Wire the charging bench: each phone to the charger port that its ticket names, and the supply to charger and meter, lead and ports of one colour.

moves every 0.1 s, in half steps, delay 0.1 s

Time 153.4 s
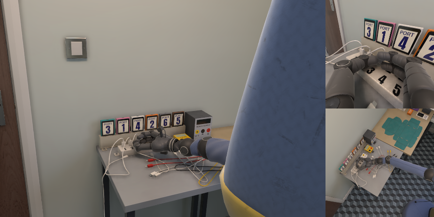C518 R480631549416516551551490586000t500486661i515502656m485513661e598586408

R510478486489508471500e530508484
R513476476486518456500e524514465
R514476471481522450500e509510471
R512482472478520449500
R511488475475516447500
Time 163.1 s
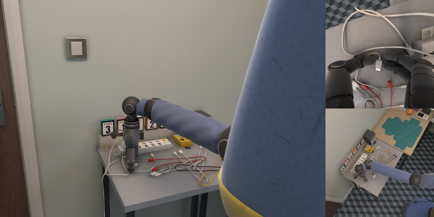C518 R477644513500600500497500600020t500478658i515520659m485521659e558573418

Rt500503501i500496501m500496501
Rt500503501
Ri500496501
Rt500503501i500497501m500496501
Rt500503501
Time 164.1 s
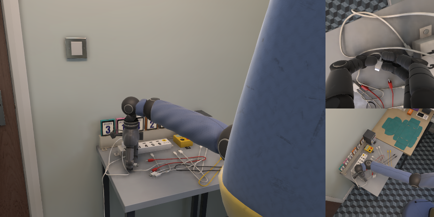C518 R476644513500600500498500600007t500484657i515512658m485515658e558573418

R503508493m500493498
hold
Ri500494498
R503510493t500507497
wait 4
R503506493
R503498493500500500500
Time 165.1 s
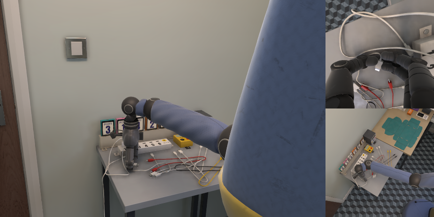C518 R476644513500600500498500600007t500484657i515512658m485515658e558573418

R505484497
R511468502501500502500
R523452515505502507500t500508496i500494497m500492497
R537448528508506511500
R546454541516512518500
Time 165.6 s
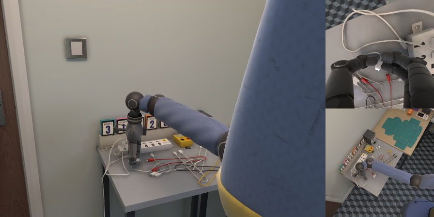C518 R481636517495600503500497600006t500484657i515512659m485514659e559575414

R546464548523518525500i500493497m500492497
R536470551533522533500
R519474548539522541500
R500478542541520554500t500509496e664532489
R489480540541516564500m500492497e640528466
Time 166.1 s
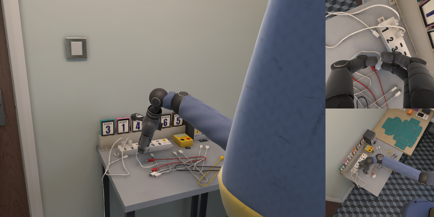C518 R487628530468589533523473594006t500484658i515511659m485514659e588584410

R485484538535512571500e583528441
R485486540531508574500t500509495i500493497m500492497e533526432
R484492546526506575500t500510494m500492497e478520435
R482498550522504575500e423510447
R481506543519502568500i500494497m500492497e413498474
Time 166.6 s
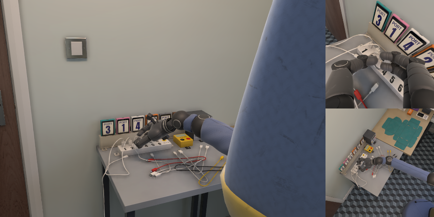C518 R482624543428544554547474584004t500484659i515509659m485512659e591589395

R483510534515502553500
R490506524512502533500
R495506513506502518500
R495500503503500508500
hold
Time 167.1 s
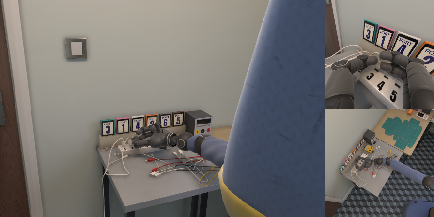C518 R479626549420518557554481582004t500484660i515508659m485512658e583588398

hold
hold
R500498497
hold
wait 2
R503496498495494503500
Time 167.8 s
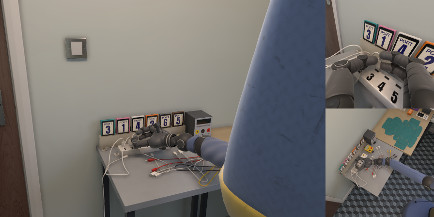C518 R479626549420518557554481582003t500484660i515508659m485512658e583587398

R506496498489490508500
R507498500490492507500
R503504498497496502500
R499506498
R498506497
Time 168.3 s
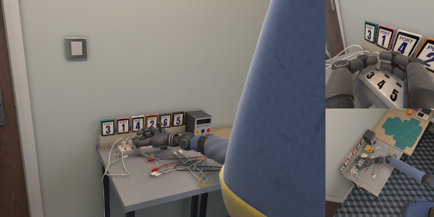C518 R480627549416518552550488586003t500484660i515508659m485512658e585586402

R500504497
R502500499
hold
R499500498
hold
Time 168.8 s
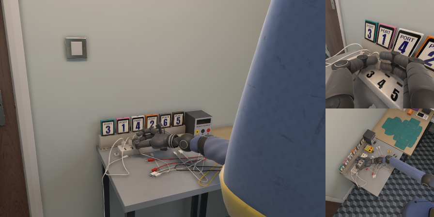C518 R479628549416518551550488586003t500484660i515508659m485511658e585586403

R499500496
R501500494
R501500494
R502500496
hold
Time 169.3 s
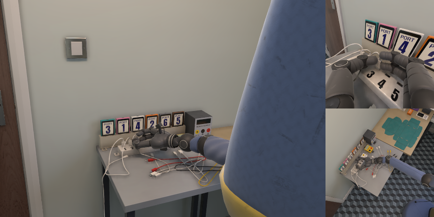C518 R479628549416518551550488586003t500484660i515508659m485512658e585586403

hold
hold
R500500497
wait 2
R500500497500498500500
R502506499500490500500
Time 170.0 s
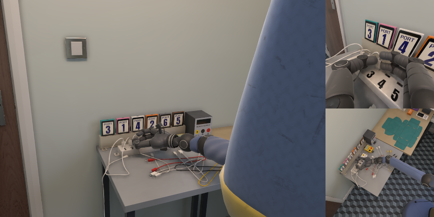C518 R479628549416518551550488586003t500484660i515508659m485512658e585586403

R502512499500484500500
R503512498500494500500t500512493i500495498m500491497
R501516494500510500500
R500518493500522500500
R500516493499524498500
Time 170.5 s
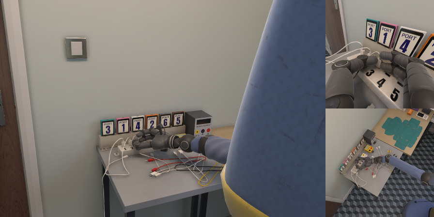C518 R479630549416517552551488585004t500484660i515508660m485512660e584586403

R501516494499512498500
R502518496499498498500
R502516499500494500500
hold
hold
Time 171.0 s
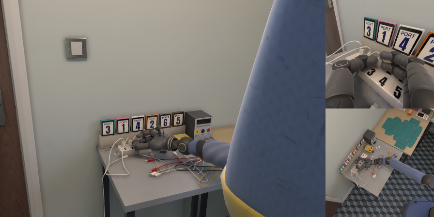C518 R479630549417517554553488584004t500484660i515509660m485513660e583586402

R500508497499500498500
R500500497i500493496m500490496
Rt500508494i500497497m500494497
Rt500500497i500505499m500502499
Rt500495499i500511500m500507500
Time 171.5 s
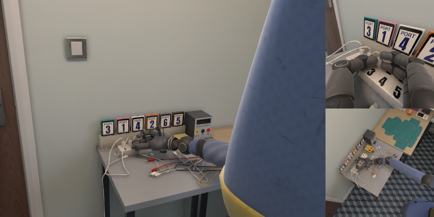C518 R479630549417518554552488584006t500484659i515511659m485513659e584586402

Rt500494500i500511501m500508501
R501498494t500494500i500510502m500508501
Rt500497500i500504501m500504500
Ri500501500
Ri500499500m500499500
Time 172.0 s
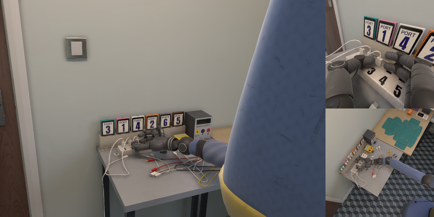C518 R480631549418518554552488584019t500478659i515520660m485520660e584587401

Rt500501500
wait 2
R504496495t500499500i500501500m500501500
R510496490
R523494484497500500500
R533490477493502500500
R542486470478504501500
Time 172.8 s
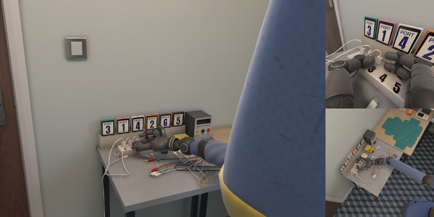C518 R483630547418519554553489584021t500478659i515521660m485521660e586588397

R544478469463510499500
R542470473444520498500
R532464472430528495500
R528462477425540492500
R523462481426550489500
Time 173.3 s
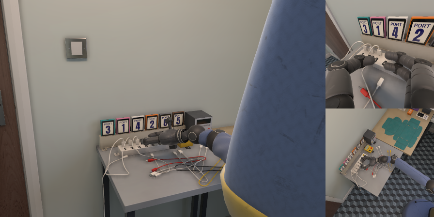C518 R494625540427544553566524571021t500477659i515521660m485521660e580590384

R518462480429560487500
R517464476431566485500e449488504
R511468463432570484500e491492529
R508474455435570485500e518494556
R499480444435568488500e520488577
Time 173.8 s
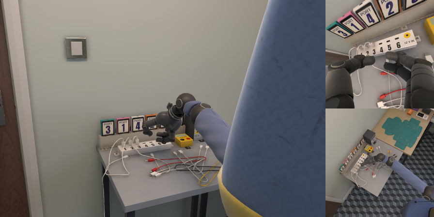C518 R499618533462581544591541503021t500477659i515521660m485521660e570588385

R495488437435566488500
R492492430439560487500
R489496419445550488500
R489504409456542487500
R490510404468534483500
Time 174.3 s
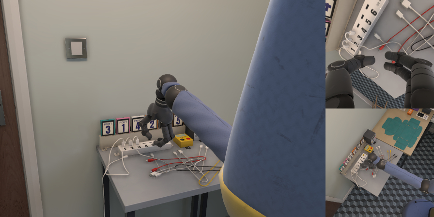C518 R498617515485598510578518440021t500477659i515521660m485521660e571585397

R494524406480524482500e535504512
R494538419488518484500e541506510
R495548442495514486500e538504512
R497550465499510491500e524502513
R498540484499506496500e509498509
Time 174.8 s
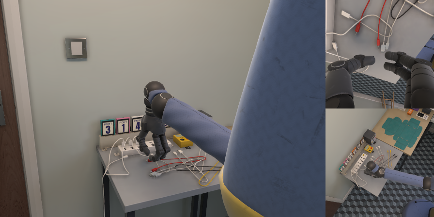C518 R497628494500600500565501424021t500477659i515521660m485521660e582587400

R500528493499504498500e498498504
R500514497
R502504499500502500500
hold
hold
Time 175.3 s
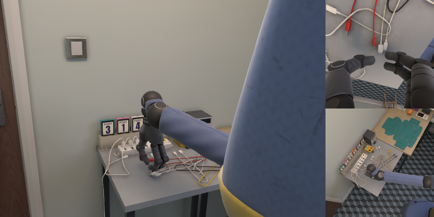C518 R497632494500600500563500423021t500477659i515521660m485521660e582587400

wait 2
R498498497
R494502492
R489508488501498502500
R487520485
R486528483
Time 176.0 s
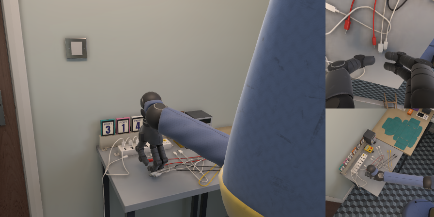C518 R496634493500600500564500423021t500477659i515521660m485521660e581587398

R490530485502498499500
R493528490e490498500
R498522494
R499518496500500500500
R500510497
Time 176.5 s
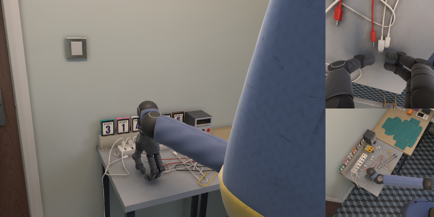C518 R494642490500600500565500424021t500477659i515521660m485521660e579587396

R502504499
R508500504
R515498511
R520496515
R520496515
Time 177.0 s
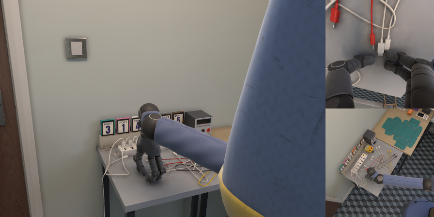C518 R496643492500600500565500424021t500477659i515521660m485521660e580587397

R520498515
R520498515
R520496515
R520496515
R523498515
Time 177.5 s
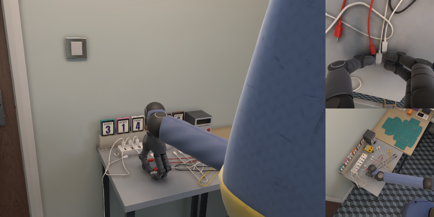C518 R501643497500600500565500424021t500477659i515521660m485521660e581587398

R522498514
hold
R502496499
R497498495
hold
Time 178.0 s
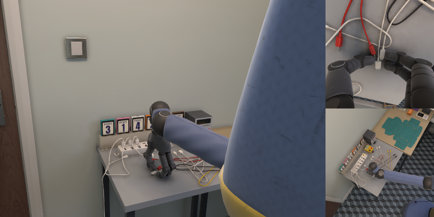C518 R504643499500600500565500424021t500477659i515521660m485521660e582587398

hold
hold
hold
R500498500500496500500
R498504504500490500500
R498508504500488500500
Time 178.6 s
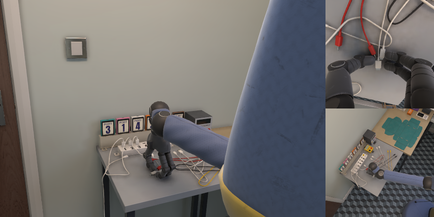C518 R504643499500600500566500425021t500478659i515521660m485521660e581587398

R500510503
Rt500504501m500496501
Ri500501501m500496501
Rt500504501
Rt500498501m500501501
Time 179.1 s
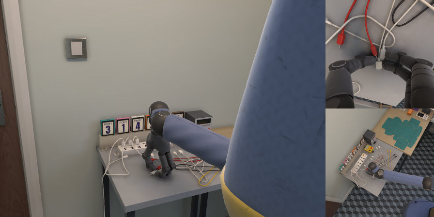C518 R504644500500600500569500428017t500481658i515522659m485518659e580587398

Rt500501499i500497499m500499499
R502508496t500504497i500494498m500496498
Rt500507497i500492498m500494498
hold
Rt500506498
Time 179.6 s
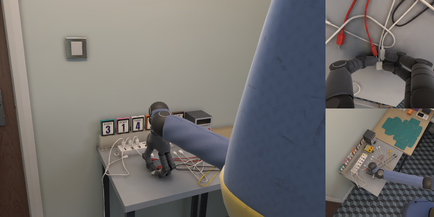C518 R504644500500600500569500428013t500483656i515519658m485516658e580587398

R500506497t500506498m500495499
R500508497
Ri500495499m500494499
hold
hold
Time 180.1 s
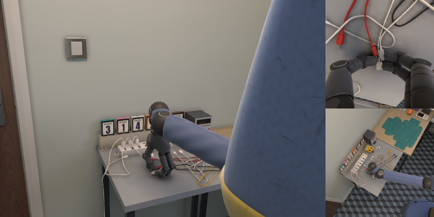C518 R504644500500600500569500428012t500483656i515518658m485516658e580587398

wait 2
R500504497t500503499i500497500m500497500
R500500497t500499500i500499500m500499500
Rt500498500i500501500m500501500
R499500496i500502500m500502500
R492500489
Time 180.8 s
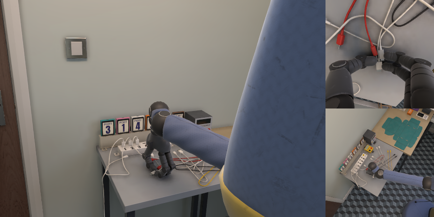C518 R504644500500600500569500428014t500481656i515519658m485516658e580587398

R482500481
R477500475
R478500476
R486500483
hold
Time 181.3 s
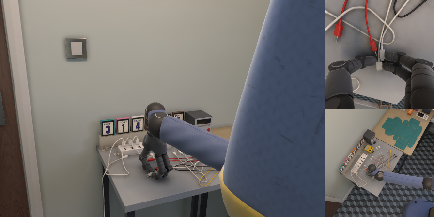C518 R499644496500600500569500428016t500481656i515520658m485518658e580587397

hold
Rt500500502i500502502m500502502
Rt500502501i500501501m500501501
Rt500503500i500499501m500499501
Rt500504499i500498500m500498500
Ri500497500m500497500
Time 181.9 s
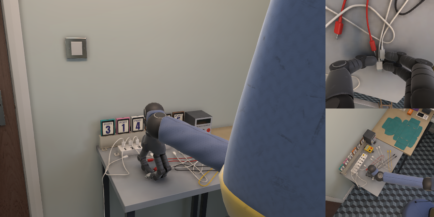C518 R499644496500600500569500428015t500482657i515521658m485518658e580587397

hold
hold
Rt500503499m500497499
hold
Ri500497499
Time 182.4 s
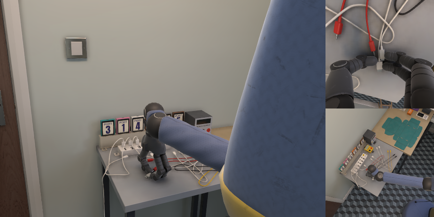C518 R499644496500600500569500428013t500483657i515520658m485517658e580587397

hold
hold
hold
R497494492
R492488489
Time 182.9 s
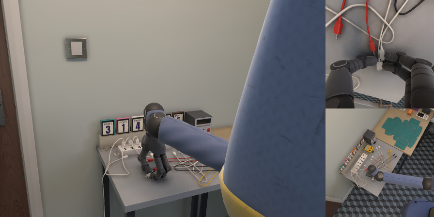C518 R499644495500600500569500428013t500483657i515519658m485517659e580587397

R484488482i500498500
R477490475t500502500i500499501m500498500
R468494466
R467494464i500499500
R468498466t500502500i500498500m500498500
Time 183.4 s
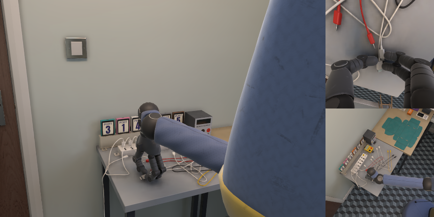C518 R492642489500600500569500428010t500484657i515519659m485516659e579587396

R473500473i500497499
R482502481
R490502490i500498499
R497502495t500501500i500499500m500499500
Rt500499500i500501500m500501500
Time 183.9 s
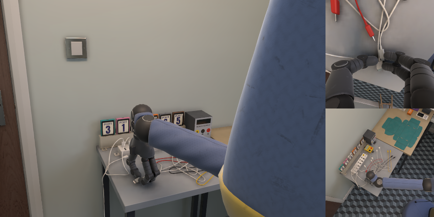C518 R488643485500600500569500428010t500485657i515518659m485516659e578587395

Rt500498500i500503500m500502500
Rt500496500i500504500m500504500
hold
hold
Rt500499500i500499500
